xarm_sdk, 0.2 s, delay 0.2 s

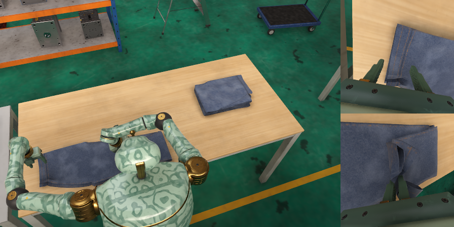R 429 3 87, -1 -42 -91, 0 -91 42, 8. L 510 498 72, 0 -9 -100, 1 -100 9, 66. Base. Camera -382 64 1437, 58 -22 -79, -32 -95 2
right.set_servo_cartesian([429.1, 3.5, 86.8, 154.9, 0.2, -0.4])
right.set_gripper_position(61)
left.set_servo_cartesian([510.4, 498.1, 72.3, 174.8, 0.1, 0.5])
left.set_gripper_position(506)
base.move(0.0, 0.0, 0.0)

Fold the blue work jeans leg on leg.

right.set_servo_cartesian([429.2, 27.7, 53.5, 154.8, -0.3, -0.3])
right.set_gripper_position(36)
left.set_servo_cartesian([510.2, 497.7, 72.1, 174.8, 0.1, 0.5])
base.move(-0.1, 0.0, 0.0)
